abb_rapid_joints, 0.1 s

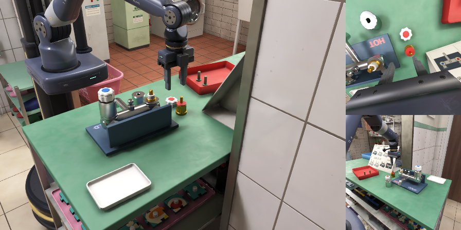R joints -19 52 55 0 73 22, 608 195 125, -1 0 -100, 5 100 0, 51. Torso joints 525. Base. Camera 1280 -358 552, -66 53 -54, 63 78 1
MoveAbsJ [-19.5,52.3,54.8,0.1,73.2,22.5], vmax, fine, tool0;
g_MoveTo 50.8;
Set_torso [525.4];
Set_base [0.0,0.0,0.0];

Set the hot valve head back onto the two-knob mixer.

MoveAbsJ [-21.4,55.6,52.9,0.3,71.6,24.3], vmax, fine, tool0;
Set_base [0.0,-0.1,0.0];
